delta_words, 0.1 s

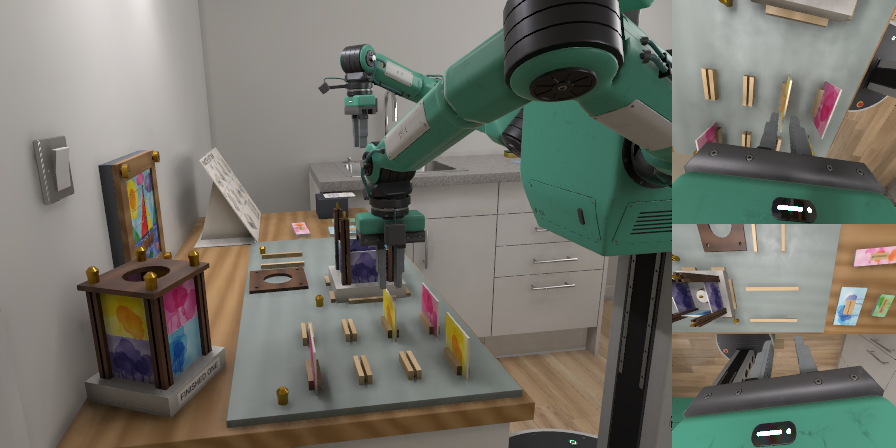R 61 114 1301, 1 100 -1, -30 1 95, 31. L 85 312 809, 0 100 0, 99 0 12, 17. Base. Camera 1225, -1 25 97, 100 3 0

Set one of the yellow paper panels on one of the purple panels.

R right 0 L down 22 away 1 tipaway 0 B500500500
